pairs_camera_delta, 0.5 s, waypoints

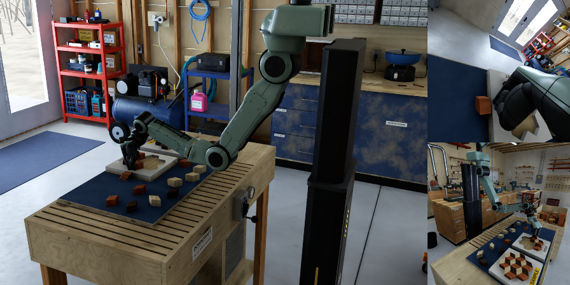R -358 104 1885, 0 94 35, -58 -29 76, 0, tips 28 52 97, 23 56 149, 8 53 90, -13 48 80. Base. Camera 827, 0 -93 -36

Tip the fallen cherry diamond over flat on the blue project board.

position x=-2 y=+1 z=-4 thumb thumb_x=+0 thumb_y=+1 thumb_z=+1 index index_x=-1 index_y=+1 index_z=+0 middle middle_x=+0 middle_y=+0 middle_z=+0 ring ring_x=+0 ring_y=+0 ring_z=+0 | base forward=+0 left=+0 turn_left=+0.0
